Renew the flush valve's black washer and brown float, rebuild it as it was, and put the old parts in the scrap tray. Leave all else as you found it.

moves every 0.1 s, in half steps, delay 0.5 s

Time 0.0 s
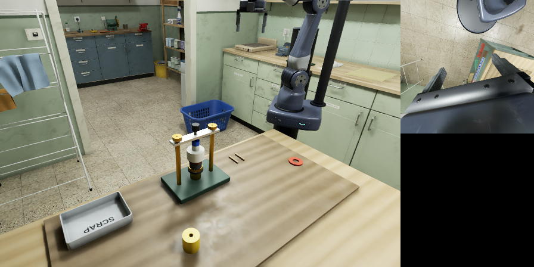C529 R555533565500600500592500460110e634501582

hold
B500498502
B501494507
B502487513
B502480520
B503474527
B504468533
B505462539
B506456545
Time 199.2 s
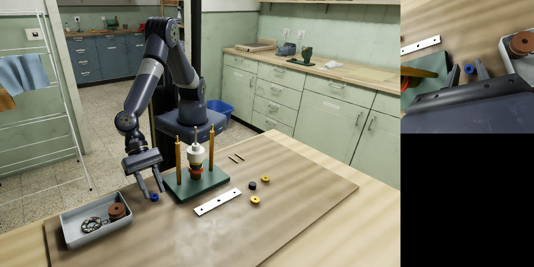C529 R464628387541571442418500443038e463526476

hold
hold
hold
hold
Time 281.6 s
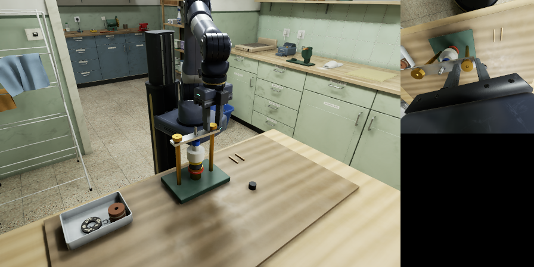C529 R506586418500600500561500579038e493508500

R498498501500390500500
R498498501500390500500
R501500502500390500500
R501500502500390500500
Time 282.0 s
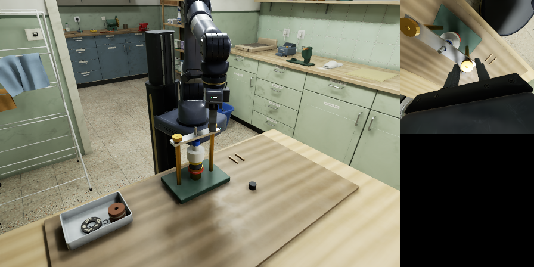C529 R506586418500600500482500598038e493508500

R498500501500396500500
R498498501500434500500
R500498500500478500500
hold
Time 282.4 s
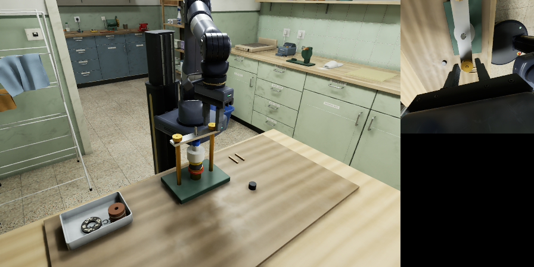C529 R506586418500600500416500554038e493508500

R498500501500500500479
hold
hold
hold
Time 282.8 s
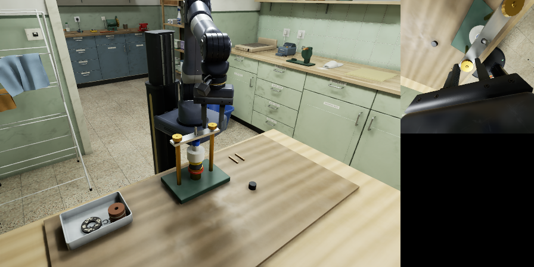C529 R506586418500600500400500507038e493508500

hold
hold
R498500501500546500500
R498500501500592500500
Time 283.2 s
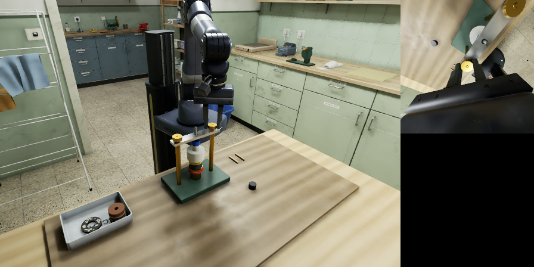C529 R506586418500600500400500506027e493508500

R498500501500608500500
R498500501498610501500
R498500501498610501500
R499500503500608500500
R499500503500610500500
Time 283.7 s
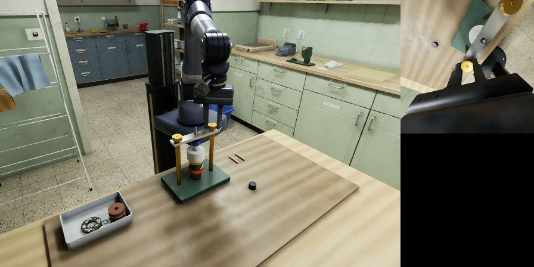C529 R506586418500600500405500530026e493508500

R499500503500608500500
R499500503500610500500
R499500503500610500500
R499500503498610501500
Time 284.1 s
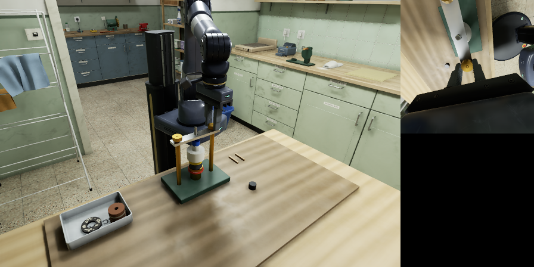C529 R506586418500600500457500590026e493508500

R499500503498610501500
R499500503500610500500
R501500502500610500500
R501500502500610500500
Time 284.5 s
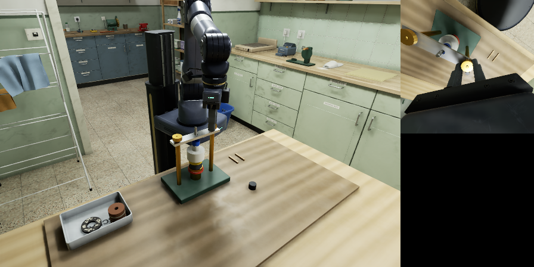C529 R506586418500600500537500593026e493508500

R501500502500610500500
R501500502500610500500
R501500502500608500500
R501500502500608500500
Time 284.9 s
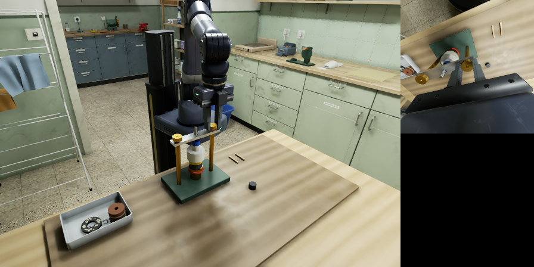C529 R506586418500600500594500535026e493508500

R501500502500610500500
R501500502500610500500
R500500500500610500500
R500500500500610500500
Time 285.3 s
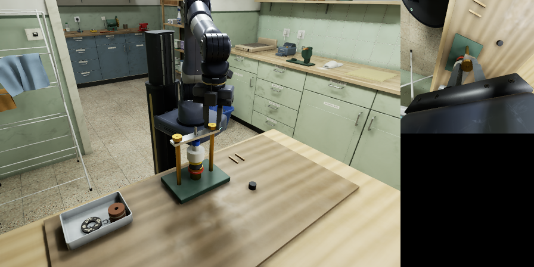C529 R506586418500600500589500454026e493508500

R500500500500610500500
R500500500500610500500
R500500500500608500500
R500500500500610500500
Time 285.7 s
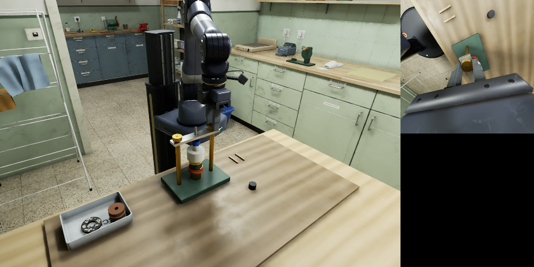C529 R506586418500600500527500404026e493508500

R500500500500604500500
R500500500500568500500
R500500500500522500512
R500498500500462500500
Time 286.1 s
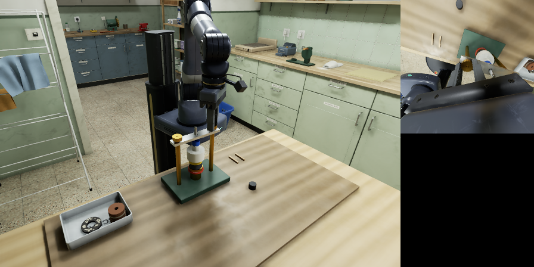C529 R506586418500600500448500415026e493508500

R500498500500414500500
R499500503500394500500
R499500503500392500500
R499498503500392500500
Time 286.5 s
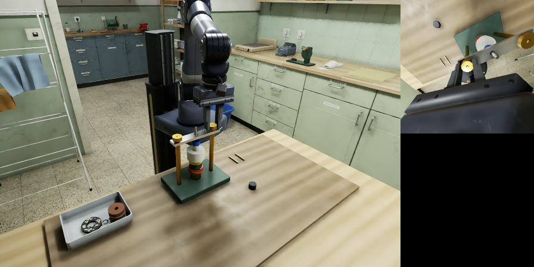C529 R506586418500600500408500460026e493508500

R498498501500388500500
R500500500500388500500
R500500500500390500500
R500500500500388500500
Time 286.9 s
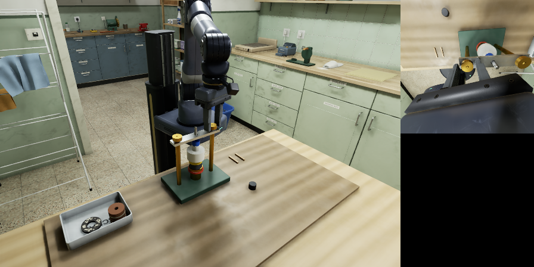C529 R506586418500600500449500414038e493508500

R498498501500390500500
R499498503500390500500
R499500503500390500500
R500500500501390502500
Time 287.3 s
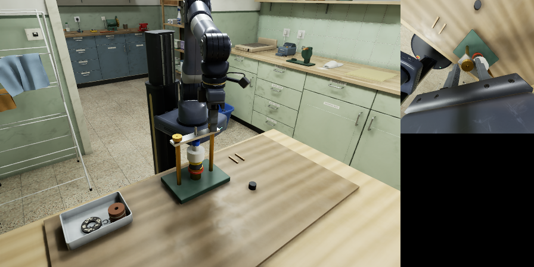C529 R506586418500600499529499404038e493508500

R500500500501390502500
R500500500500388500500
R498498501500390500500
R498498501500392500500
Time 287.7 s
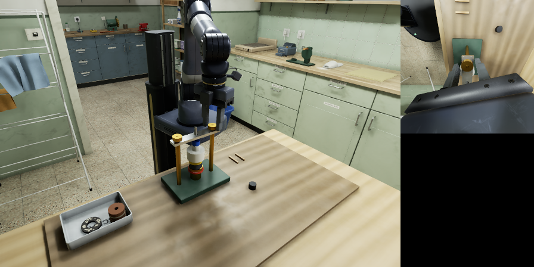C529 R506586418500600499591499458038e493507500

R501500502500390500500
R501500502500390500500
R498498501500390500500
R498498501500390500500
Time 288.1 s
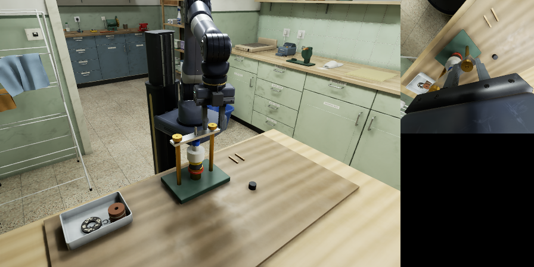C529 R506586418500600500592500539038e493508500

R500500500500390500500
R500500500500390500500
R500500500500390500500
R499498503500388500500
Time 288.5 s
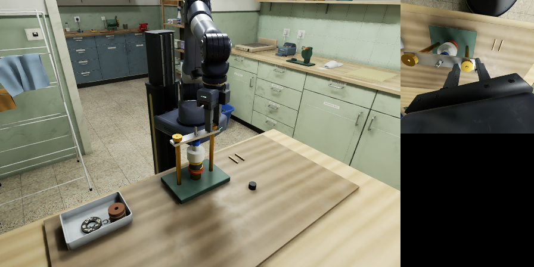C529 R506586418500600500534500594038e493508500

R499498503500390500500
R500498500500392500500
R500500500500400500500
R498500501500436500500
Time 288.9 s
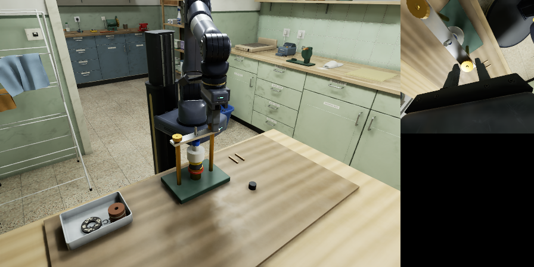C529 R506586418500600500453500588038e493508500

R498500501500476500500
hold
R501498502500500500479
hold
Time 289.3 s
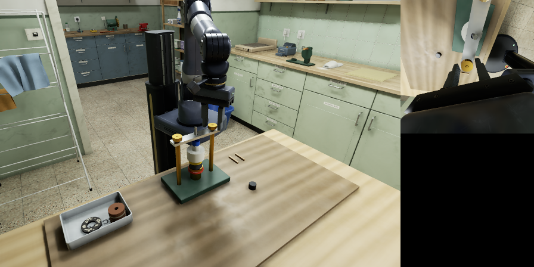C529 R506586418500600500403500525038e493508500

hold
R500500500
hold
hold
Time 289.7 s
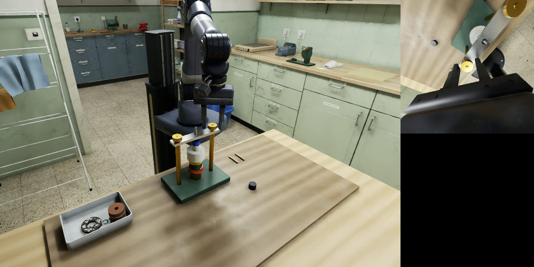C529 R506586418500600500400500506038e493508500

R500500500498546501500
R500500500498594501500
R500500500500610500500
R500500500500610500500
R500500500500610500500
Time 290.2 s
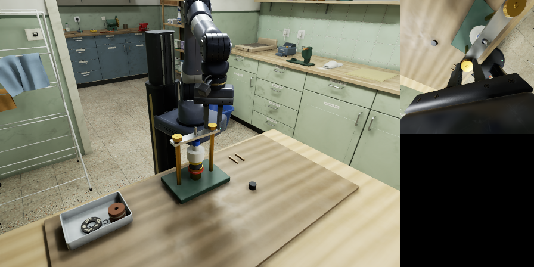C529 R506586418500600500400500506026e493508500

R498500501500610500500
R498500501500610500500
R498500501498610501500
R498500501498610501500
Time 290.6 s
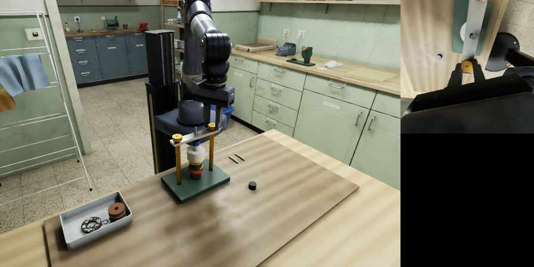C529 R506586418500600500424500565025e493508500

R498500501500610500500
R498500501500610500500
R498500501500608500500
R498500501498610501500
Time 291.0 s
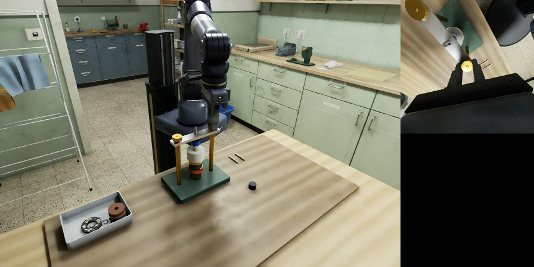C529 R506586418500600500497500600025e493508500

R499500503498610501500
R499500503500610500500
R499500503500610500500
R499500503500612500500
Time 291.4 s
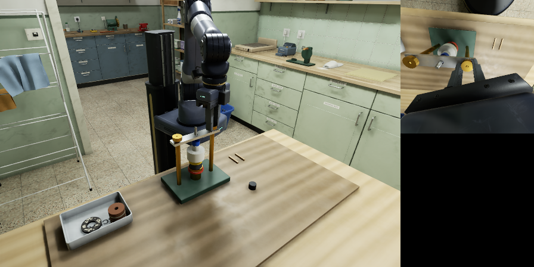C529 R506586418500600500571500570025e493508499

R499500503500608500500
R499500503500608500500
R499500503500610500500
R499500503500598500500
